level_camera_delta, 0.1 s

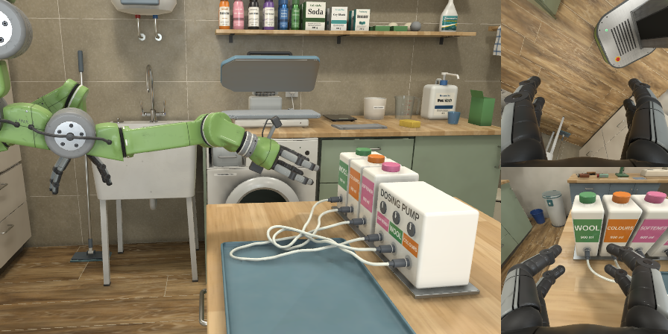R 140 277 1021, 90 42 15, 17 -1 -99, 66, tips 19 -41 146, 18 41 147, -18 41 147, -18 -41 147. L -488 365 1179, 0 100 0, -82 0 -58, 126, tips 18 74 147, 18 -74 147, -18 -74 147, -18 74 147. Base. Camera 400, 0 26 97, 100 -1 0

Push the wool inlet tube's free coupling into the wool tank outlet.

R465471500497493517504t500499500i500502500m500502500r500498500 L500500500500500500500
